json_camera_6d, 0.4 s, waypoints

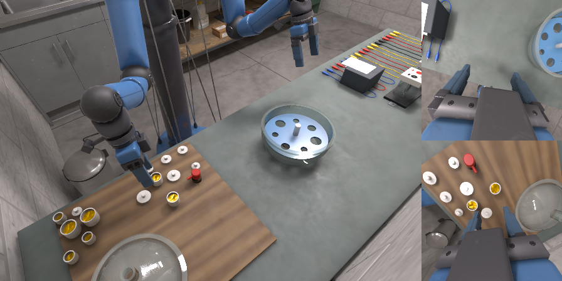R -169 87 639, 24 72 65, 27 59 -76, 52. L 353 -303 887, 32 81 50, -70 55 -44, 94. Base. Camera 663, -5 -66 -75
{"right": {"position": [-0.169, 0.087, 0.639], "rotation": [0.931, -0.362, 0.053, 0.272, 0.588, -0.762], "gripper": 0.052}, "left": {"position": [0.353, -0.303, 0.887], "rotation": [0.632, 0.207, -0.746, -0.705, 0.553, -0.444], "gripper": 0.094}, "base": [0.000, 0.000, 0.000]}

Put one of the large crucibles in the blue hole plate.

{"right": {"position": [-0.315, 0.158, 0.629], "rotation": [0.977, -0.149, -0.153, 0.004, 0.729, -0.684], "gripper": 0.052}, "left": {"position": [0.353, -0.303, 0.887], "rotation": [0.633, 0.207, -0.746, -0.705, 0.554, -0.443], "gripper": 0.094}, "base": [0.000, 0.000, 0.000]}
